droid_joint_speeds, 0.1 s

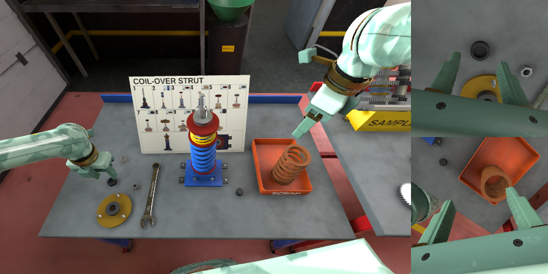R joints 131 72 -122 128 123 -92 41, 394 -303 308, 9 7 -99, 64 -77 0, 70. L joints 81 47 -107 91 95 -72 60, 476 280 61, 1 0 -100, -17 -98 -1, 50. Torso joints 312. Base. Head -10 53. Camera 149 -13 639, 59 -11 -80, -17 -98 0

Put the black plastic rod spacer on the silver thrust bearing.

[0.00, 0.00, 0.00, 0.00, 0.00, 0.00, 0.00, 0.36, -0.11, -0.07, 0.00, -0.13, -0.08, 0.11, -0.06, 0.54, 0.000, 0.000, 0.000, 0.00, 0.00, 0.00]
